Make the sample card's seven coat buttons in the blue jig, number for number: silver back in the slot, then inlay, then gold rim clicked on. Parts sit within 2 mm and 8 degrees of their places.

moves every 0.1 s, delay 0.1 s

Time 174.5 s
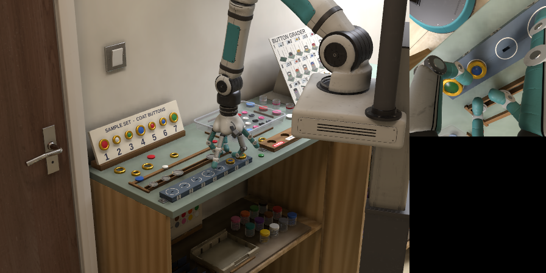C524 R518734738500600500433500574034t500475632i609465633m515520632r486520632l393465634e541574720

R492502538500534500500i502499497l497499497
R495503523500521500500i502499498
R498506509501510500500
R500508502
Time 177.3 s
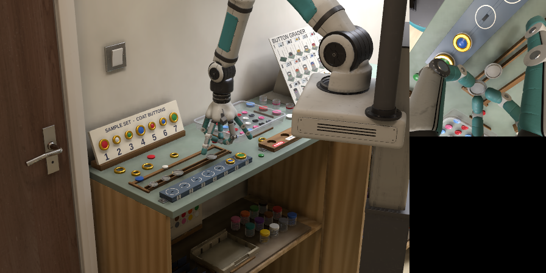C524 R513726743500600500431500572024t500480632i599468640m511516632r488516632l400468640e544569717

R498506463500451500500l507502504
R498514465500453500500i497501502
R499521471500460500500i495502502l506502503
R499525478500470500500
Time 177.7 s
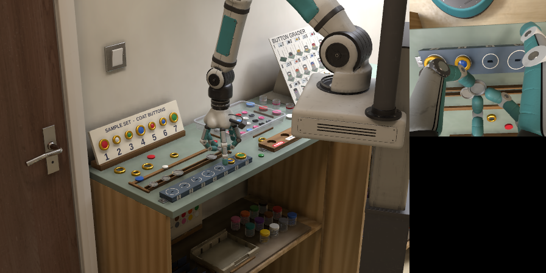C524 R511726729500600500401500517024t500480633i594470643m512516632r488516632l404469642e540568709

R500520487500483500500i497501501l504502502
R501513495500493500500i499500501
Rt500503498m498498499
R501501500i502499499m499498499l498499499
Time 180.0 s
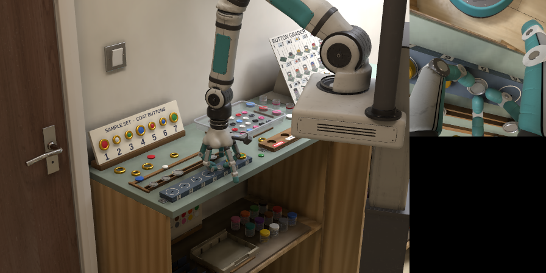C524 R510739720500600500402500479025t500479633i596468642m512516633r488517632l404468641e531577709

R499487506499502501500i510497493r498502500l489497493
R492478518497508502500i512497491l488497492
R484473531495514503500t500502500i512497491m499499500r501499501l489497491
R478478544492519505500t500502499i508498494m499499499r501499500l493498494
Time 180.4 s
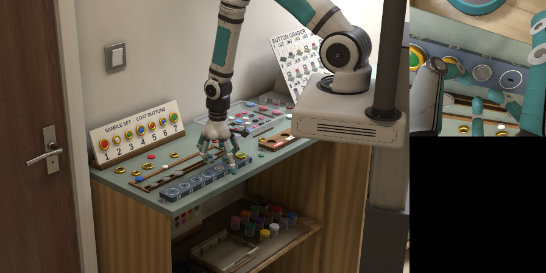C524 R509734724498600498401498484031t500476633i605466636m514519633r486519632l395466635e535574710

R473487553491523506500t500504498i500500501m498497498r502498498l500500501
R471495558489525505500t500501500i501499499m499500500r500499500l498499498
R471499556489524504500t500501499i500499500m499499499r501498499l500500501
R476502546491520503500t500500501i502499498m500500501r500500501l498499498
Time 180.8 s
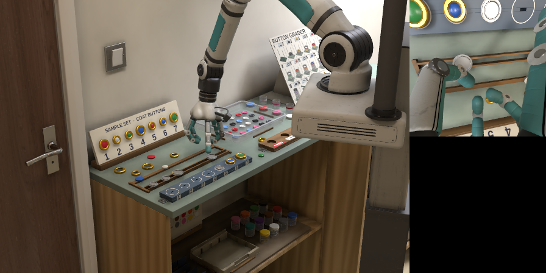C524 R497728745489599487402491517026t500480631i611464631m512517631r488517632l390464631e541576722

R483503534493515502500t500501500l499500499
R491506519496509502500t500502499i498501502m499498499r501498499l504501503
R497507507t500500501i501500499m500500501r500500501l499500499
R500505501500501501500t500499501i501500499
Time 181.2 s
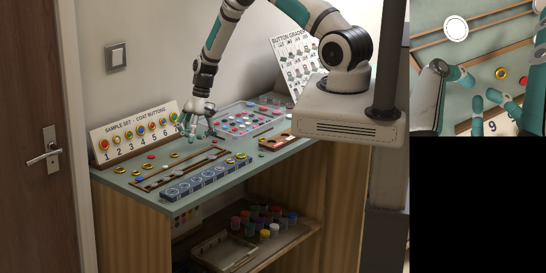C524 R489730760482596479409492540024t500480632i612463630m512517632r488517632l389464631e541586731

Rm500501501r500501501
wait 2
Ri502499498
hold
R500498499
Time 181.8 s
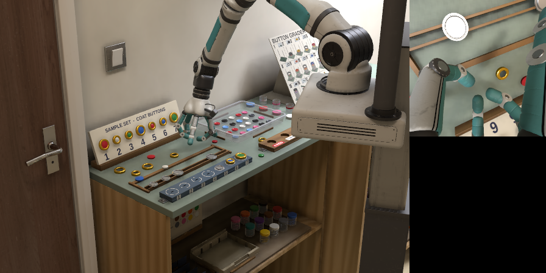C524 R489731760481596479409491541025t500479633i612464630m512517633r488517633l387464629e541587731

Ri501500499
R501499499
hold
hold
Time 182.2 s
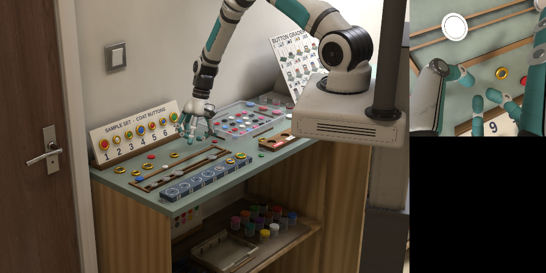C524 R488731760481596479409491541025t500479633i612464630m512517633r488517633l387464629e541587731

R501504499
R501509499
R501509500
R500507500
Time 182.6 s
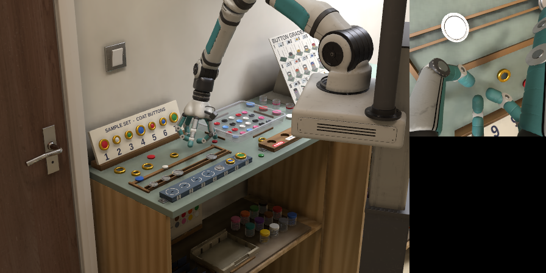C524 R489733760481596479409491541025t500479633i611464631m512517633r488517633l387464629e540589732

R497504498
R492501496l501500501
R484500494500500500500l501500502
R477499492
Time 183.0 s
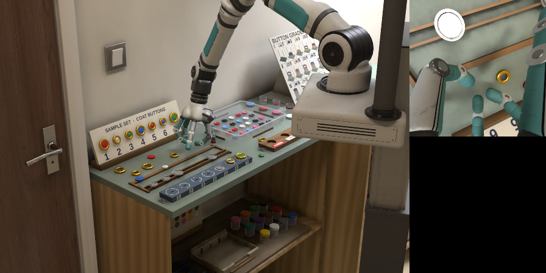C524 R487735760481596480409491541025t500479633i611464631m512517633r488517633l386463628e539590732

R474499491
R476499492l502501502
R482499494l503501502
R489499496l503502503
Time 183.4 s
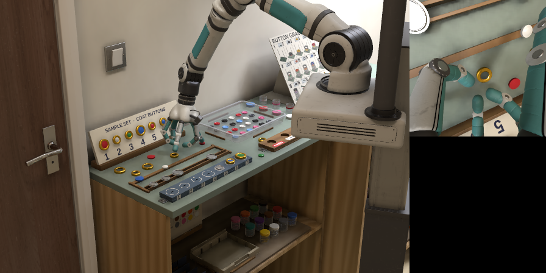C524 R475735756482596480409492541025t500479633i611464631m512517633r488517633l387463629e534593728

R495500497l503502503
R500500500499501500500l504502503
R506496505500507498500l503501502
R512491511500515496500l501500500
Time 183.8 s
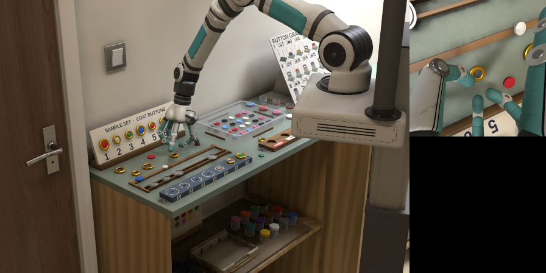C524 R473735756483597481410493543025t500479633i611464631m512517633r488517633l392466634e533594727

R520491520501525492500l496498496
R525494528503533489500l495498495
R528498530504538488500
R528500530505539489500
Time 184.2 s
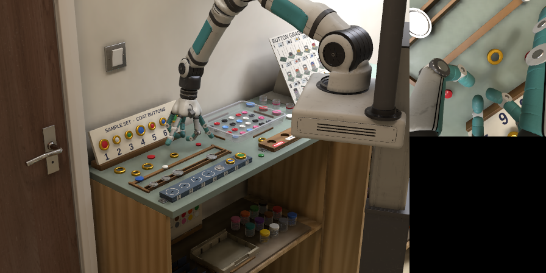C524 R482732766489599489433501575025t500479633i611464631m512517633r488517633l395466636e536591729

R526503528506536490500
R519510521505527493500
R512516512504518496500
R506515505
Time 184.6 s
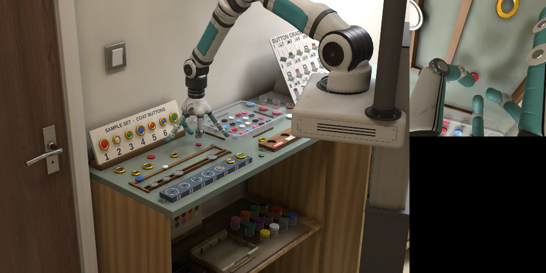C524 R491734776498600498471501596025t500479633i611464631m512517633r488517633l395466636e538592732

R502510501501502500500
R501505499
R501501499500500500500
hold
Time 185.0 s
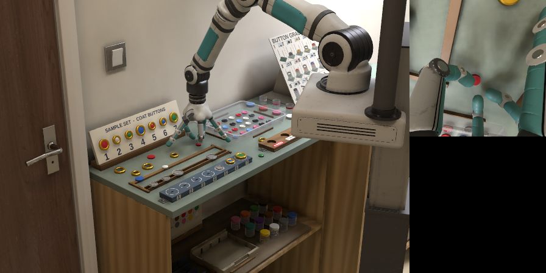C524 R493740777500600500479500598025t500479633i611464631m512517633r488517633l395466636e537596733

hold
R502502496
R503504494
R502506495
R501506498t500501500m499498500r501499500l492497493
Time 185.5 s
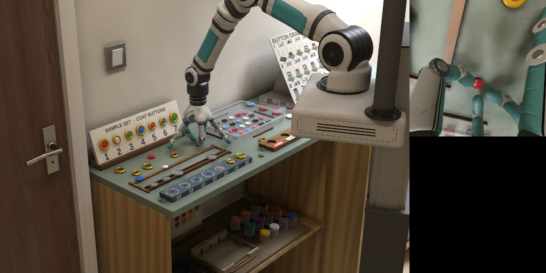C524 R493741776500600500479500598025t500479633i611464631m512517633r488517633l395466636e537596733

R501506499t500502499i501500499m499498499r501498499l493498494
R501504500t500501500i502499498m499499500r501498500l493498494
R501502500t500504500m498497500r502496500
Rt500504500i502499498m497496500r503496500
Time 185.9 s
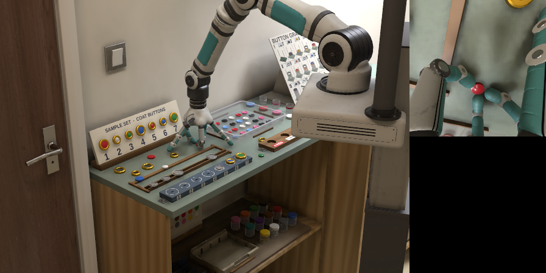C524 R493744776500600500479500598022t500481632i611464631m511516633r489515633l388464630e536598733

Rt500505500m497496500r503496500
Rt500500501m497496500r501498500
Rt500501498i499500500m499499498r501499498
Rt500503497i497501503m499498497r502498497l503501503
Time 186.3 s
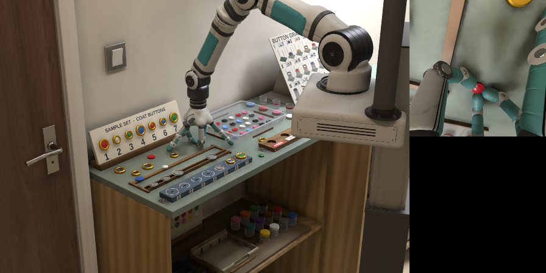C524 R493744776500600500479500598015t500483633i613463629m509513634r491512633l387464629e536598733

Ri494502505l506502505
R501498499i494502505m499498499r501498499l507502506
R501494497500499500500t500504498i494502505l506502505
R502486494500496500500i494502505m498497498r501497499l506502505
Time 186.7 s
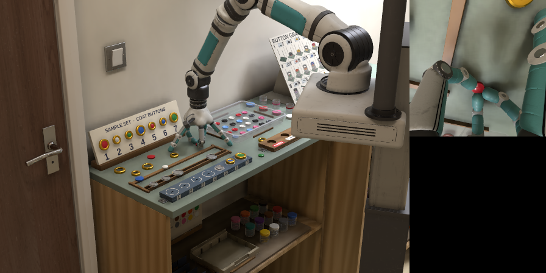C524 R493743776500600500479500598014t500484632i607465634m509513632r491512632l393465634e536598733

R506474482500487500500i494502505r502497498l506502505
R511464468500478500500i494502504
R516462453500468500500
R519466444500461500500
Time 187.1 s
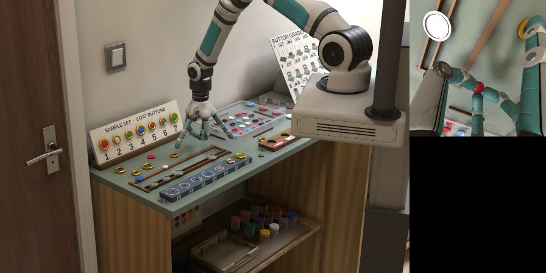C524 R496732766500600500456500590014t500485632i599467640m509513632r491512633l399467640e538587728

R519478440500458500500i496502502
R519491439500457500500i495502503
R519504439500458499500i494502503
R519513442499460499500
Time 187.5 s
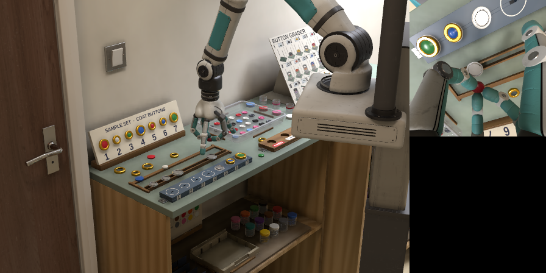C524 R504724740499600501411499546014t500485632i595469643m509513632r491512633l400468640e541571715

R516521452499466500500i496501502r503497498
R513525465499474500500
R508521480500485500500
R503513492500494500500
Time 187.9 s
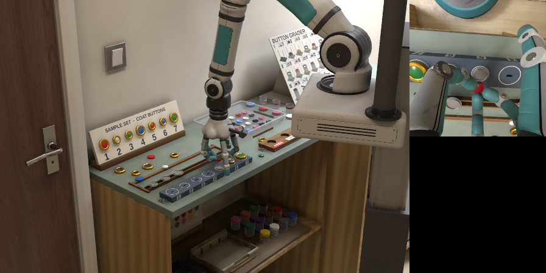C524 R510734721500600500400500502014t500485632i590471645m509512632r491512633l400468640e535572708

R502508498
R501505500
R501504501
R500503501
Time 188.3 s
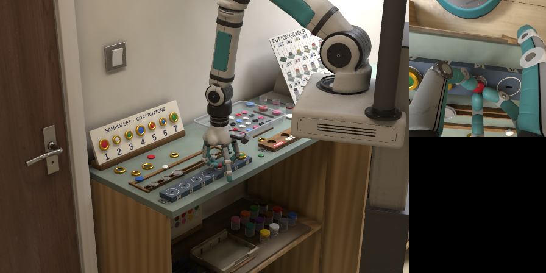C524 R511737720500600500400500500014t500485632i590471645m509512632r491512633l400468640e532575708

hold
R501500500
hold
hold
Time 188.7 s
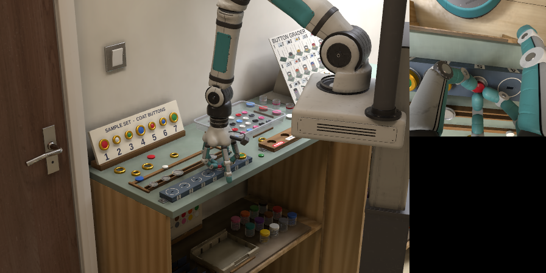C524 R511738720500600500400500500014t500485632i590471645m509512632r491512633l400468640e532576709

hold
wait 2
R501500501
hold
hold
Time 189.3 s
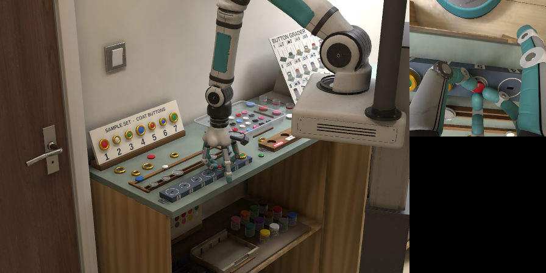C524 R511738721500600500400500500014t500485632i590471645m509512632r491512633l400468640e532576709

hold
Rt500502499i501500499m498499499r502498498l499500499
Ri503499498l498499498
Ri505499497
Ri503499498r502499498l499500500
R501499500t500501500i499500501m499500500r501500500l501500501
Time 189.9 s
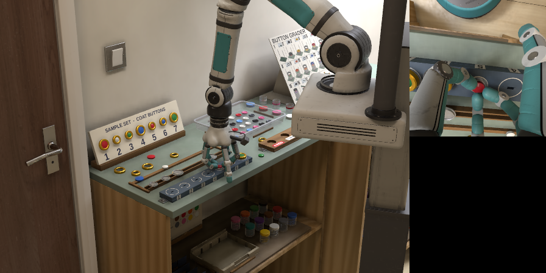C524 R511738721500600500400500500014t500485632i592470643m509513632r491512633l399467639e532576709

R501498500t500499500i497501502m501500500r499500500
Rm501501500r499501500l502501501
Rt500498500
R500494502t500497500i510497494m502502500r498503500l494498495
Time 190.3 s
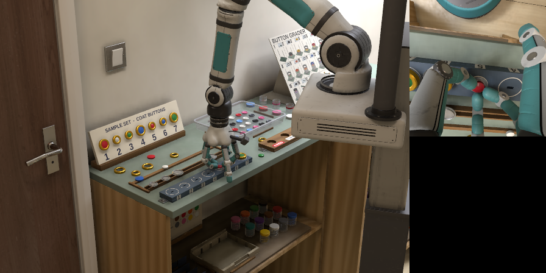C524 R511738720500600500400500500015t500484632i591470644m509513633r491512633l400467640e532576709

R496490504t500499500i513496492m501501500r499502500l490497492
R487491512500502500500t500496500i513496492m503504500r497504500l490496492
R476495521500503500500t500493500i512496491m504506500r496506500l493497494
R465498531500504500500t500493500i509497492m504506500r496506500l495498496
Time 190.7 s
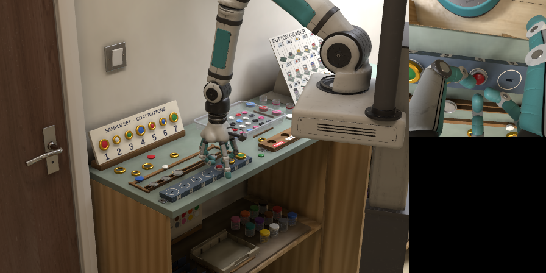C524 R508735723500600500400500501021t500482632i603467637m511515632r489515632l392465634e533575709

R457499538500505500500i507498494
R454499541500506500500
R454499540500506501500
R458499537500505501500
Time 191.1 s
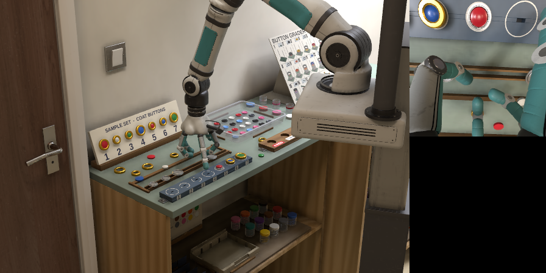C524 R490735738501600500400501508034t500475632i612464629m515520632r485520632l387463629e531582714

R463499533500504500500
R473504524501503500500
R484509514501502501500
R494510505
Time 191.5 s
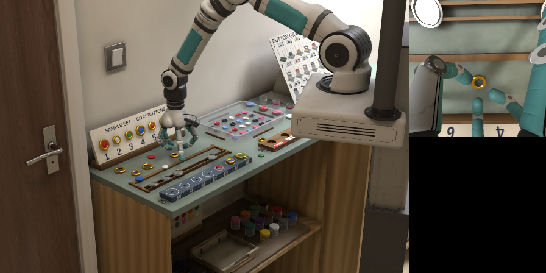C524 R474735752501600500401501514035t500475632i613464629m515521633r485521633l387463629e527592718

R499508501
R501505500
hold
hold
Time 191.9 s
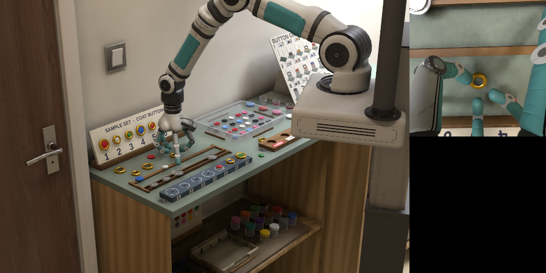C524 R472739753500600500401500515035t500475632i613464629m515521633r485521633l387463629e526596719

hold
R501503499
R501507498t500501500m499499500r501499500
R501509498t500502499i499500501m499498499r501498499
R501507499t500501500i500499500m499499500r501499500
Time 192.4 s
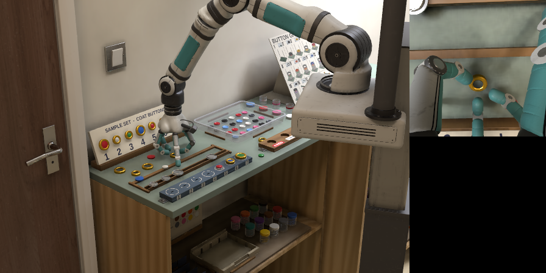C524 R472741753500600500401500515034t500475632i613464629m515521633r485521633l387463629e525598719

R501504500t500504500m498497500r502497500
Rt500504501m497496501r503496501
Rt500504500m497496500r503496500
Rt500499500m497496500r501498500
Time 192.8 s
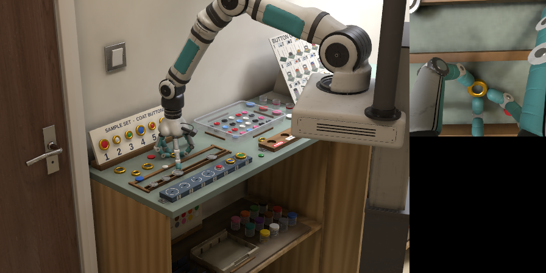C524 R472743753500600500401500515027t500479632i613463629m513518633r487518633l387463629e525599720

Rt500501498i499501501m499499498r501499498
Rt500504497i496502503m499498497r502498497l503501503
Rt500503498i495502505m500500498r501499498l505502505
R501498500i494502505l506502505
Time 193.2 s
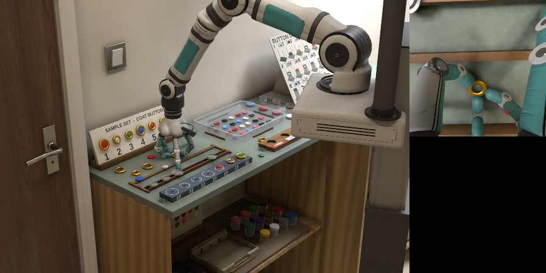C524 R472743753500600500401500515025t500479632i611464631m512516632r488517632l388463630e525599720

R501494499i494502505m499499500
R502487499t500502500i495502504r500498500l503501502
R507478495500499500500i496501503l504502503
R514473489500496500500i497501502l505502504
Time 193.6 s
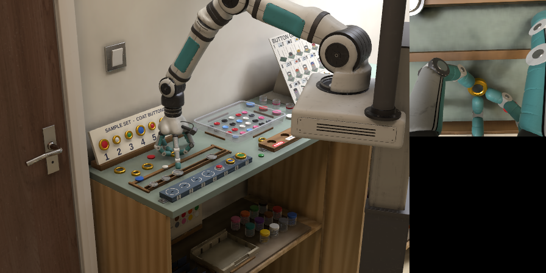C524 R472741753500600500401500515025t500479632i604466636m512516632r488517632l394465635e525597719

R526478478500493500500r501498499l505502504
R537487469500490500500i498501501
R544495463500488500500i498501501l501500501
R547498461499487500500t500503498i498501501m499498499
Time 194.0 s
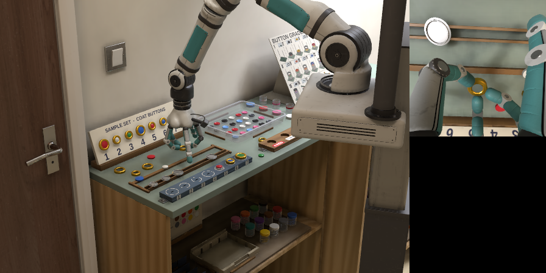C524 R483732744499600500400499506024t500479633i601467639m512516632r488516632l400468639e530584715

R548499460499487499500i498501501l499500499
R546500462500488499500l498499498
R539502468500490500500i499500501l498499499
R529504476500492500500i499500501l502500501
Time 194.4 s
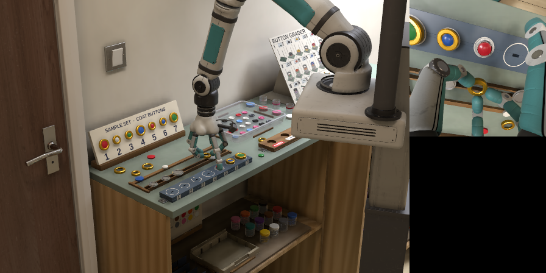C524 R502732727500600500401500487024t500480632i598468640m512516632r488516632l399467639e534574709

R517506487
R508508495499498499500l501501501
R503505499l502501501
R501501500
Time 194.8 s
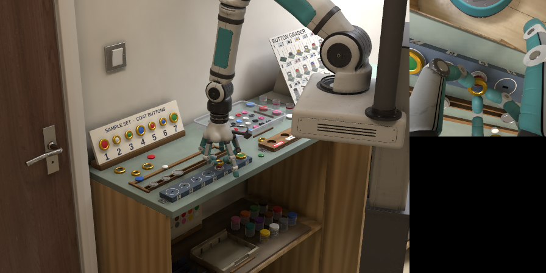C524 R511735720500600500402500479024t500480632i598468641m512516632r488516632l400467640e534574708

Rl501500500
Rl501500501
hold
R501501500
R501503500l500500499
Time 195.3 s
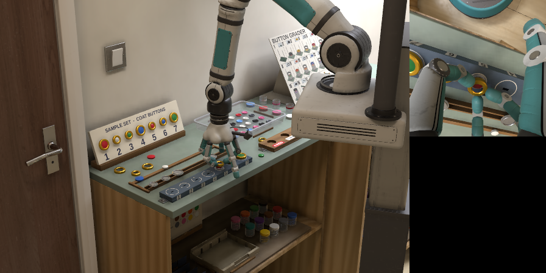C524 R511735720500600500402500479024t500480632i597468641m512516632r488516632l402468641e533574708

R500503500
R501503500
R501504500m500498499l500501500
R501503500
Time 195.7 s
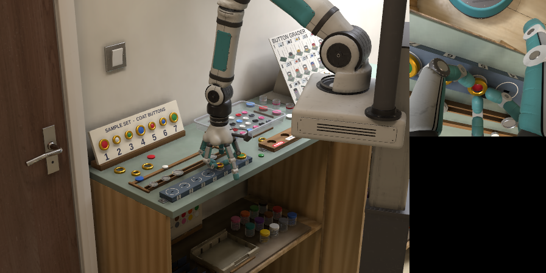C524 R511737720500600500402500479024t500480632i597468641m512516632r488516632l402468640e533575709

R501501500
R501501500i499500500l501500501
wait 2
R501502500t500505496i498501501m498496498r502496498l503501502
R501503500t500506496i496501503l505501502
Ri496501503l505501502
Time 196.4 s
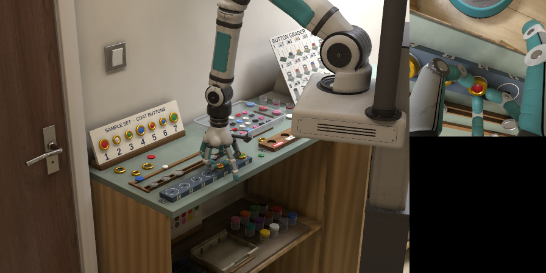C524 R510738720500600500402500479024t500479632i595469641m512516632r488516632l404469642e532576709

Rt500506497i495502503l504501502
Rl503501502
Ri498501501
R502503500t500508496m497495498r503495498l500501500
R502505500t500512492i502499499m494491494r506491495l498499499
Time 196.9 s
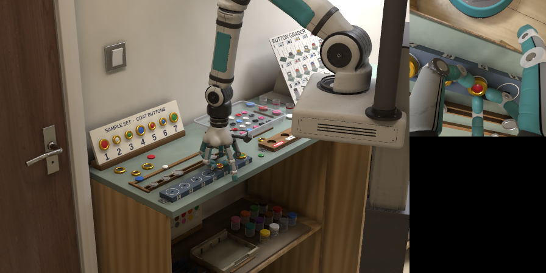C524 R510738720500600500402500479024t500479632i590471645m512516632r488516632l410471645e532576709

R502508500t500516489i501499499m492488491r508488492l498499499
R501510500l500499500
R501512500500500500500i499501500m491488491r509488491l501501501
R501512500i498501501l502501501
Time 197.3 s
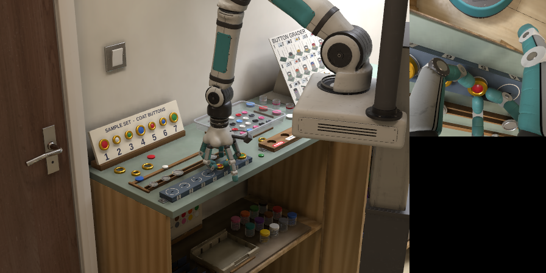C524 R511738720500600500402500479025t500479631i591470644m512516631r488516631l409470644e532577709

R501513500
hold
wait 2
R501505500t500508495m495494496r505493496
R501499500t500501500m500499500r500499500
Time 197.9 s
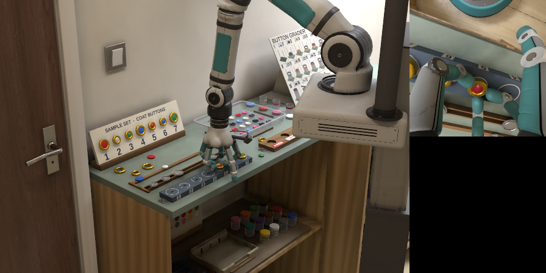C524 R510738720499600500402499479025t500479631i589471645m512516631r488516631l411471645e531577709

R502498500t500499500m500501500r500501500
Rm501501500
Rt500498500m501501500r499501500
R501498501500499500500t500497500i507498497m502503500r498503500l493498496
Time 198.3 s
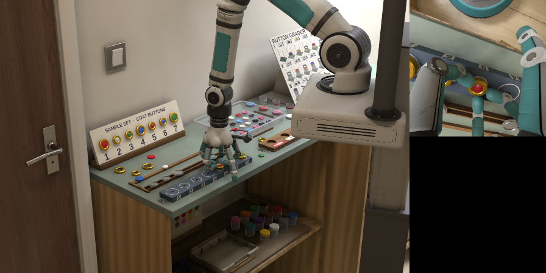C524 R511738720500600500402500479026t500478631i589471645m513517631r488517631l411471645e532576709

R499494505500493500500t500497501i515495491m502503501r497503501l487496492
R498490510500485500500i517494489l484495490
R497490518500472500500t500496501m502504501r497504501l485495490
R495493525500460500500t500495501i510497492m503505501r497505501l489496492
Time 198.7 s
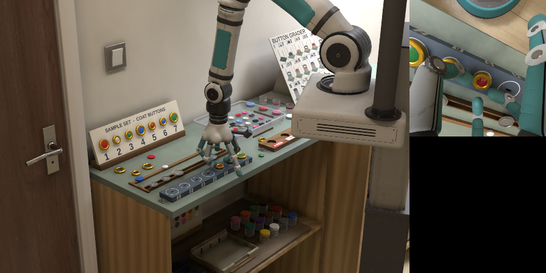C524 R510735723500600500407500463033t500475632i604466636m515519632r486520632l397467637e533575709

R494497529500454500500l494498494
R493499529500453500500i504499496l497499497
R493499529500453500500t500499500i502499498l498499498
R494499529500453501500l498499498
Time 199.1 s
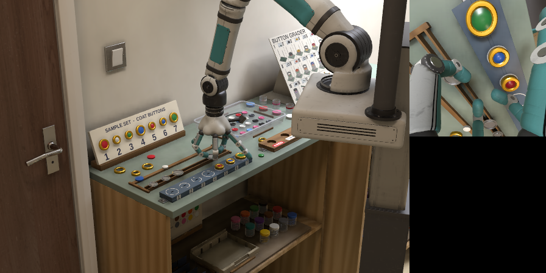C524 R507734735500600500450500413043t500471633i611464630m518524633r483524633l390464632e536576715

R495501524501461501500l497499497
R497503516501474500500
R499505508501486500500l497499497
R500507503500494500500
